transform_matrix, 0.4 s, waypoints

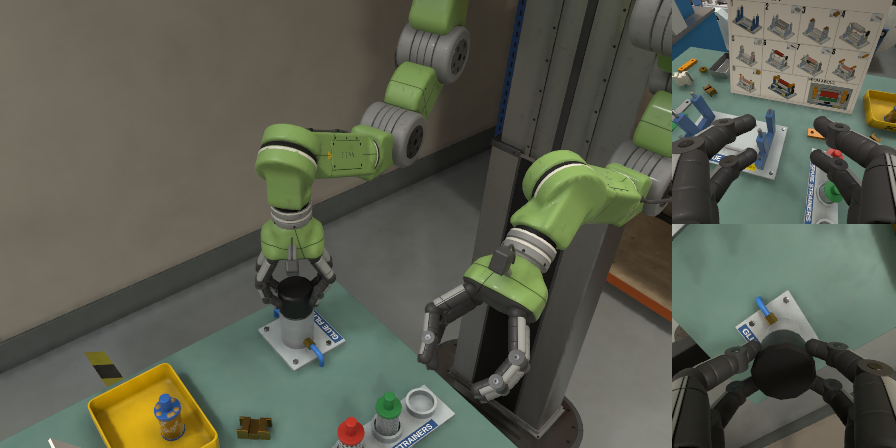R 504 -103 972, 0 0 -100, 78 -63 0, 39, tips 19 -28 146, 18 28 146, -18 27 146, -18 -28 146. L 534 222 1096, 81 8 -57, 10 -99 0, 53, tips 18 35 146, 18 -34 146, -18 -35 147, -18 35 147. Base. Camera 957 464 1679, -54 -57 -62, -72 69 0
right matrix: 0.631 0.775 0.002 0.504 0.775 -0.631 -0.001 -0.103 0.001 0.002 -1.000 0.972; gripper: 0.039; thumb: 0.019 -0.028 0.146; index: 0.018 0.028 0.146; middle: -0.018 0.027 0.146; ring: -0.018 -0.028 0.146
left matrix: 0.571 0.102 0.815 0.534 0.058 -0.995 0.084 0.222 0.819 -0.001 -0.574 1.096; gripper: 0.053; thumb: 0.018 0.035 0.146; index: 0.018 -0.034 0.146; middle: -0.018 -0.035 0.147; ring: -0.018 0.035 0.147
base: 0.000 0.000 0.000

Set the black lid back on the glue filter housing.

right matrix: 0.745 0.667 0.001 0.504 0.667 -0.745 -0.002 -0.103 0.000 0.002 -1.000 0.973; gripper: 0.037; thumb: 0.019 -0.029 0.146; middle: -0.018 0.028 0.146
left matrix: 0.571 0.102 0.815 0.534 0.058 -0.995 0.084 0.222 0.819 0.000 -0.574 1.096; thumb: 0.018 0.034 0.147; index: 0.018 -0.034 0.147; ring: -0.018 0.036 0.147
